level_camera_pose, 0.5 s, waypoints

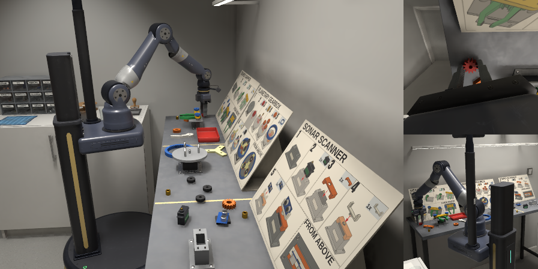R 6 505 1790, -1 100 -1, 34 0 -94, 33. Base. Camera 529, 0 33 94, 100 1 0
R501626698499600499534500406033 B500500500

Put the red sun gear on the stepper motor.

R500603686499600499532500405025
